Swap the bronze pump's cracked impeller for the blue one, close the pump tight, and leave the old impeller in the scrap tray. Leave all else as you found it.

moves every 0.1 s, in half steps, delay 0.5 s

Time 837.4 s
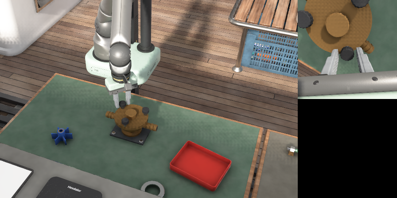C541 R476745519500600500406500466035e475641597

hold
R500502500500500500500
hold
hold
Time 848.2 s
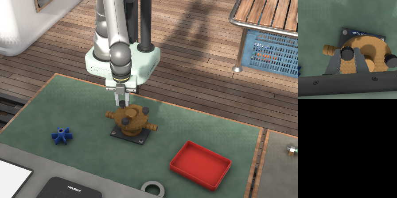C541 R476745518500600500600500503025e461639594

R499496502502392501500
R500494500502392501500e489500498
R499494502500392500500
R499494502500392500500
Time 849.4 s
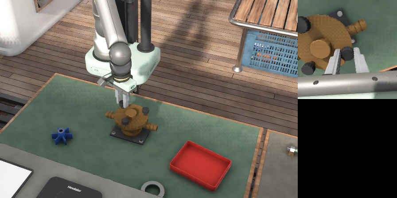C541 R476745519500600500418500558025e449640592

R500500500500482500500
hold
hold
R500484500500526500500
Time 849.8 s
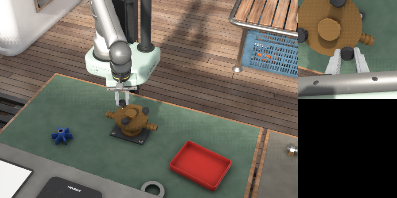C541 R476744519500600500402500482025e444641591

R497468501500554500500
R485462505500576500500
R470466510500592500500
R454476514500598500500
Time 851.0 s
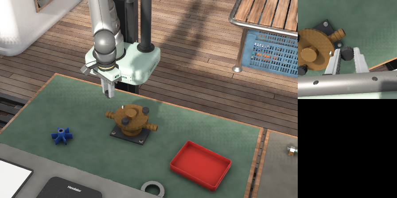C541 R461736523500600500437500578025e446636601

R488562504502600501500
R493560503502600501500
R497556501499600502500
R497544501499600502500
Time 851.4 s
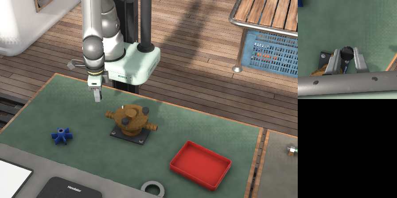C541 R451745526500600500510500600025e445636601

R500532500500598500500
R500524500500578500500
R500522500500552500500
R500512500498526499500
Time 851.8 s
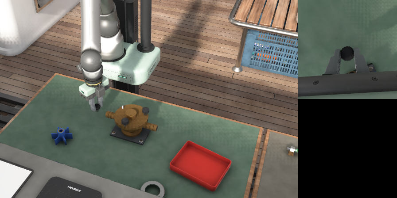C541 R449759527500600501576500564025e446639594

R500504500500508500500
hold
hold
R500504500500500500513
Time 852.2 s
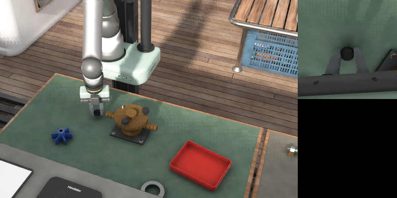C541 R449766527500600501600500505025e450642589

hold
hold
hold
hold
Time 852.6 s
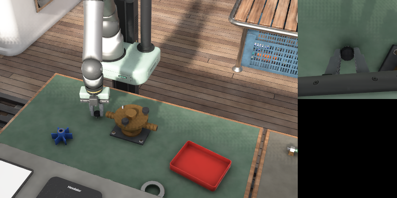C541 R449767527500600500600500497025e451642588

hold
R500478500500544500500
R501456498500588500500
R506434494499602502500
R513422487500602500500
R527422474500602500500
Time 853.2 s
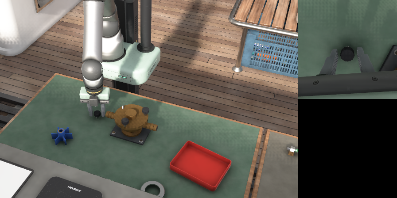C541 R449767527500600501600500497038e451642588

R539432458500604500500
R551450447500604500500
R558466439500604500500
R563482435500604500500e552528461
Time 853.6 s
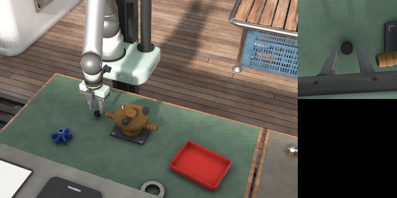C541 R449758526500600500585500447038e455639593

R564490434500604500500
R565494432500602500500
R561498434500604500500
R549510450499604502500
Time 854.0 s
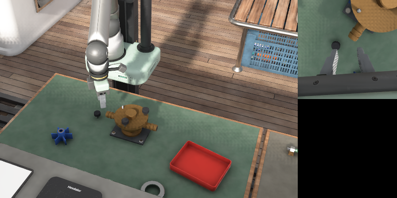C541 R457743518500600500522500402038e461639595

R530520469499600502500
R514526485498590499500
R503526495498572499500e532520494
R500516500500540500500e524512498
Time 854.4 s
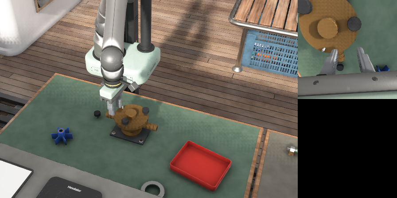C541 R472740503500600501446501416038e473646586

R502506501500514500500
R498500499
hold
R500500500500498500462
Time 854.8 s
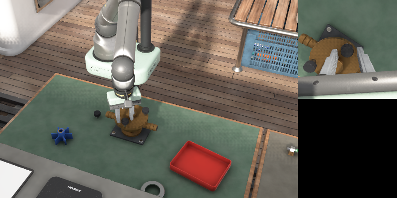C541 R479744495500600500403500476038e482654580

hold
hold
hold
hold
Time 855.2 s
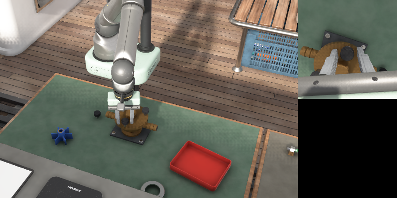C541 R479746495500600500400500495038e485655579

hold
R500500500500460500500
R500500500500418500500
R500498500500400500500
R500498500500394500500
R500498500500392500500
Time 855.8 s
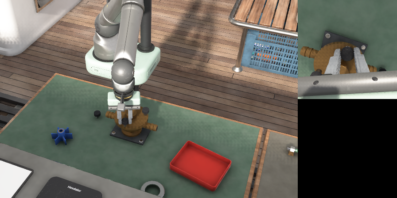C541 R479746495500600500400500494025e485655579

R500498500500390500500
R500498500500392500500
R500498500500392500500
R500498500500392500500
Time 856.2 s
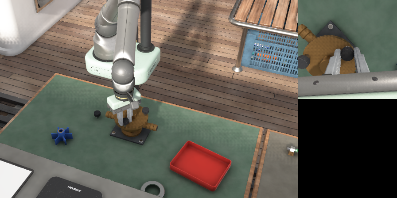C541 R479746495500600500421500438025e481654579

R500496500500392500500
R500496500501392498500
R500496500501392498500
R500496500500392500500
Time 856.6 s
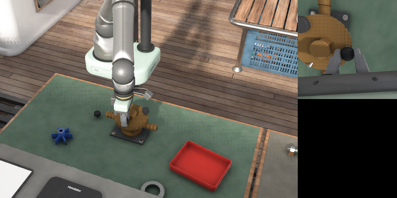C541 R479746495500600500493500400025e475652578

R500496500500392500500
R500496500500392500500
R500496500500392500500
R500496500500392500500
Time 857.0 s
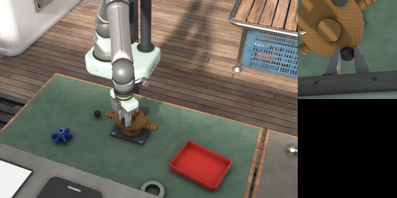C541 R479746495500600500569500428025e468651577

R500494500500392500500
R500494500500392500500
R500494500500392500500
R500494500500392500500
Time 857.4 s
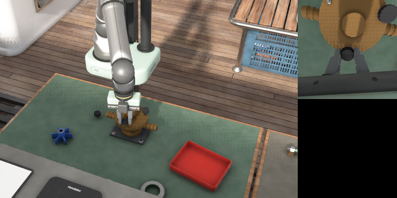C541 R479746495500600500600500502025e463651576

R500494500500392500500
R500494500500392500500
R500494500500392500500
R500492500500392500500
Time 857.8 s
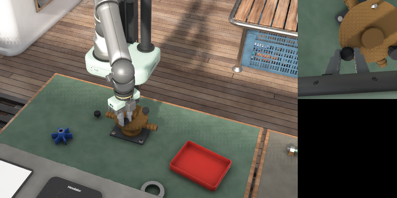C541 R479746495500600500566500575025e457651575

R500492500500392500500e479504496
R500492500500392500500
R500492500500392500500
R500492500500392500500
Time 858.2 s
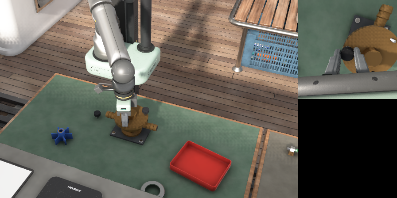C541 R479746495500600500488500599025e451652574

R500492500500394500500
R500492500500398500500
R500492500500408500500
R500492500500444500500
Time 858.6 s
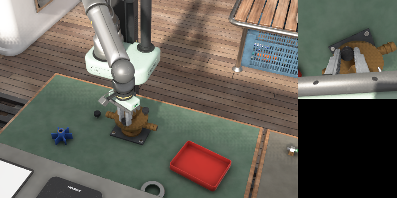C541 R479746495500600500419500558025e445654572

hold
R500492500500498500500
hold
R500492500500500500510
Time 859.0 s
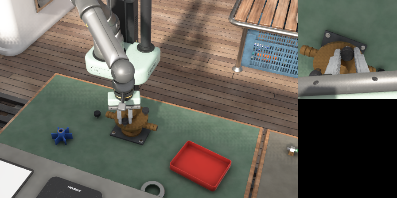C541 R479746495500600500401500483025e439656570

hold
hold
hold
R501502503502508501500
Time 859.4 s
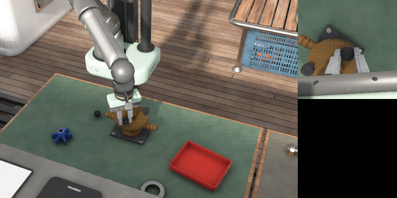C541 R479746495500600500406500467025e437657570

R499502502502542501500
R500500500500578500500
R500500500500598500500
R500500500500606500500
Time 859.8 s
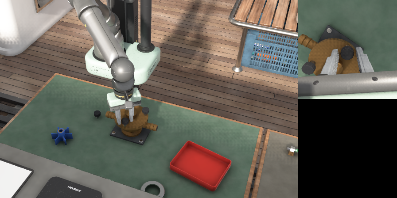C541 R479744495500600500406500467035e437657570

R500500500500608500500
R500500500499608502500
R500500500499608502500
R500502500500608500500
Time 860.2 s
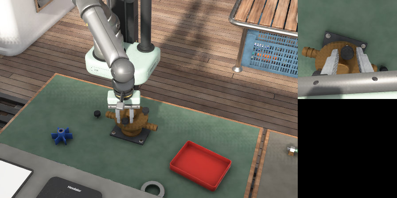C541 R479744495500600500400500507035e440656570

R500500500500606500500
R500500500500608500500
R500500500500608500500
R500500500500608500500
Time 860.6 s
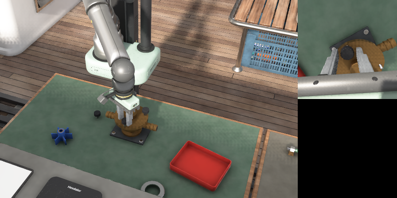C541 R479745495500600500438500579035e446653573

R500500500500608500500
R500500500500606500500
R500502500500608500500
R500500500500608500500
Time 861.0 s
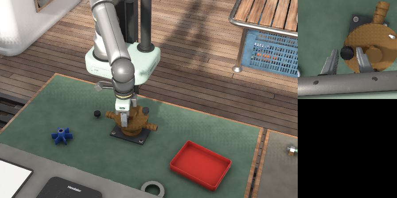C541 R479745495500600500517500599035e452652574

R500500500500608500500
R500500500500606500500
R500502500500608500500
R500502500500608500500
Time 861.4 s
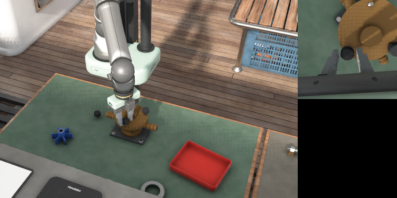C541 R479745495500600500584500554035e458651576

R500500500500608500500
R499500502500608500500
R500500500500608500500
R500502500500608500500
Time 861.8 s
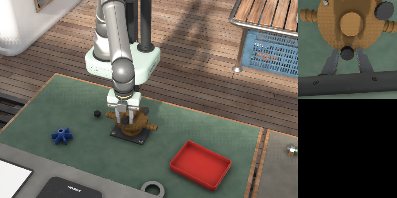C541 R479745495500600500597500475035e463651577

R500502500500608500500
R500500500500608500500
R500500500500608500500
R500500500500608500500e535508505
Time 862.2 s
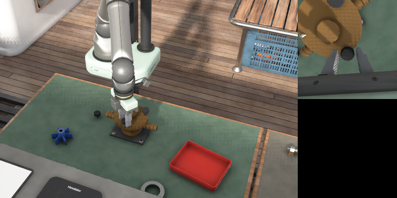C541 R479745495500600500546500411035e469651578

R500500500500608500500
R500500500500606500500
R500500500499602502500
R500502500499592502500
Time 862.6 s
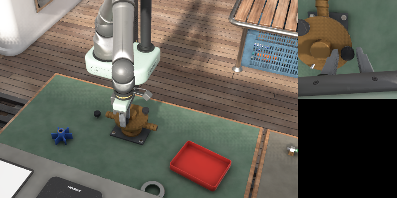C541 R479745495500600500465500406035e475652578

R500502500500554500500
R498500499500518500500
hold
R502500501500500500465
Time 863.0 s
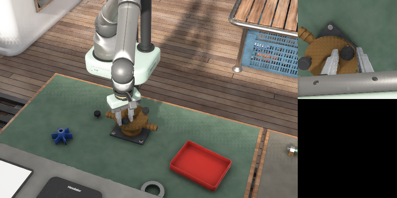C541 R479745495500600500408500461035e482654579

R500500500
hold
hold
hold
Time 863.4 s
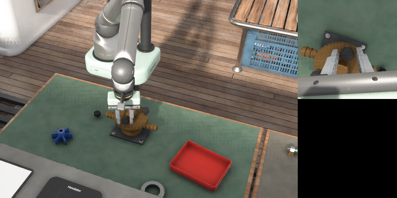C541 R479745495500600500400500495035e485655580

hold
R500500500500458500500
R500500500500416500500
R500500500500400500500
R500498500500396500500
R500498500500392500500
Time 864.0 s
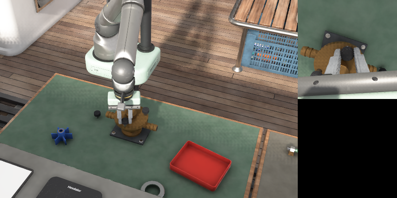C541 R479745495500600500400500495025e485655580

R500498500500392500500
R500498500500392500500
R500498500500392500500
R500498500500392500500
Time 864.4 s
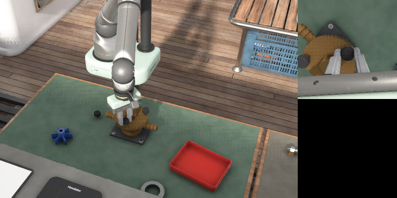C541 R479745495500600500421500438025e481654579

R500498500500392500500
R500496500500392500500
R500496500500392500500
R500496500500392500500
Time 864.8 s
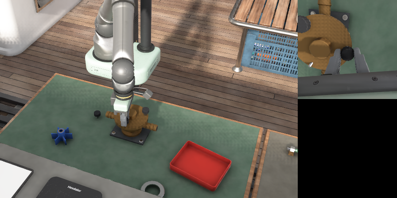C541 R479745495500600500493500400025e475652578

R500496500500392500500
R499496502502392501500
R499496502502392501500
R499496502502392501500
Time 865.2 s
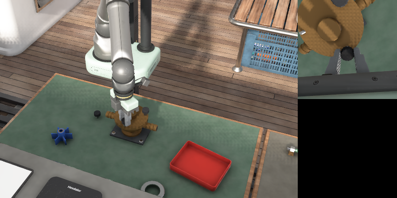C541 R479745495500600500569500427025e468651578

R499496502502392501500
R499494502500392500500
R499494502500392500500
R499494502500392500500
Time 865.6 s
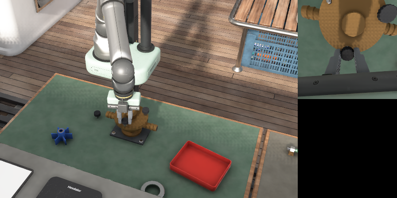C541 R479745495500600500600500502025e463651576

R499494502500392500500
R499494502500392500500
R499494502500392500500
R499494502500392500500
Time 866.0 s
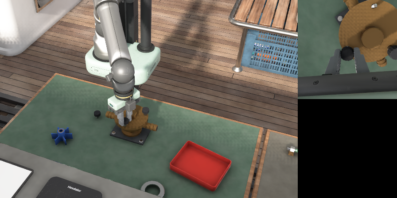C541 R479745495500600500566500575025e457651575

R500494500500392500500e482506496
R500494500500392500500
R500492500500392500500
R500492500500392500500
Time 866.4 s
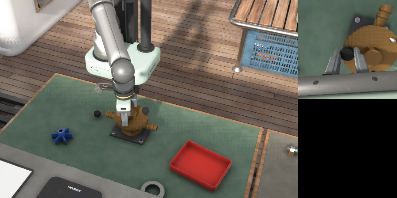C541 R479745495500600500488500599025e451652574

R500492500500392500500
R500492500500398500500
R500492500500410500500
R500492500500444500500
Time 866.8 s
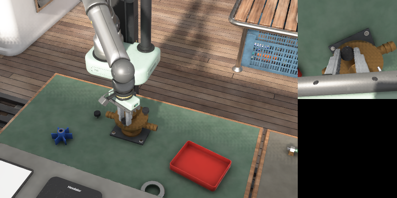C541 R479745495500600500419500559025e446654572

hold
hold
hold
R500492500500500500510
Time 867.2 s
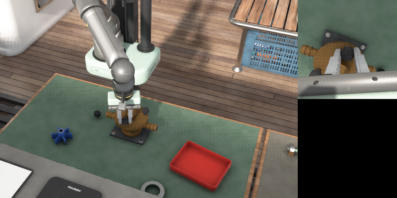C541 R479745495500600500401500483025e439656570

hold
hold
hold
R499504502500522500500
R499502502500562500500
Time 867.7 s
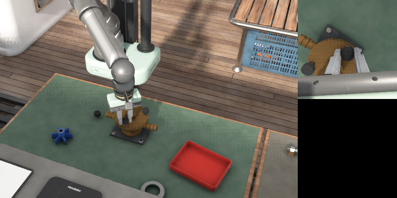C541 R479745495500600500405500467025e437657570

R500500500500590500500
R500500500500602500500
R500502500500606500500
R500500500500608500500
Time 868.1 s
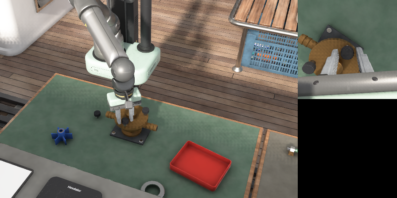C541 R479744495500600500406500467035e438657570

R500500500500608500500
R500500500500608500500
R500500500500608500500
R502500501500606500500
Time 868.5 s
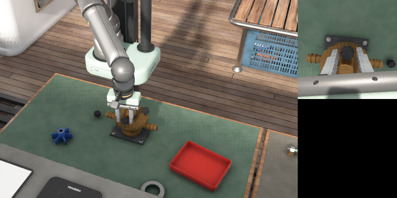C541 R479744495500600500404500528035e442655572

R500502500502608501500
R500500500502608501500
R500500500500608500500
R500500500500608500500
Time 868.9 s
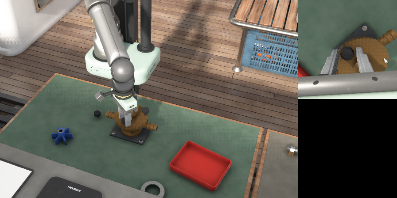C541 R479745495500600500456500590035e448653573

R500500500500608500500
R500500500500608500500
R500500500500608500500
R500502500500608500500
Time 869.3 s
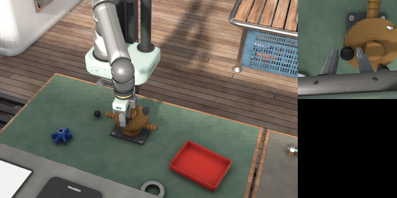C541 R479745495500600500536500593035e454652575

R500502500500606500500
R500500500502608501500
R500500500502608501500
R500500500500606500500
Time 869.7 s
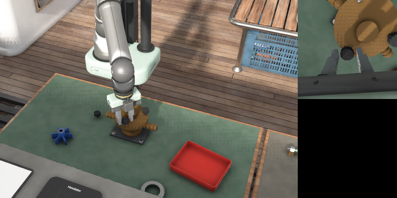C541 R479745495500600500593500536035e460651576

R500502500500608500500
R500502500500608500500
R500500500499608502500
R500498500499608502500
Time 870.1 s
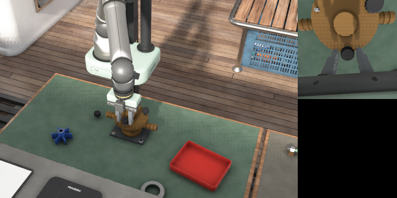C541 R479745495500600500589500455035e465651577

R502500501500608500500
R500502500500608500500
R500502500500608500500
R500500500500606500500
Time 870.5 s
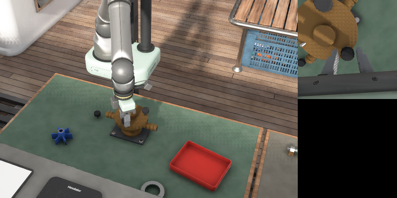C541 R479745495500600500527500404035e471651578

R500500500500604500500e535510505
R500500500500600500500
R500502500499574502500
R500500500499534502500
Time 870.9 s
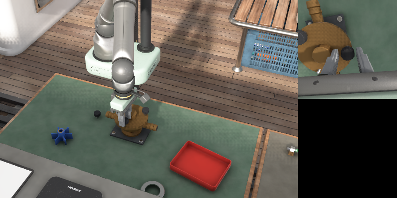C541 R479745495500600500447500415035e477652579

R500500500500508500500
hold
R500500500500498500465
hold
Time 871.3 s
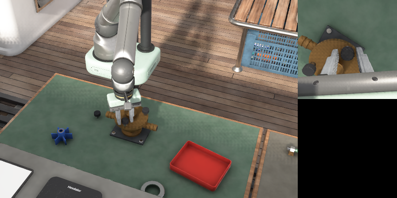C541 R479745495500600500402500479035e484655580

R500500500500500500500
hold
hold
hold
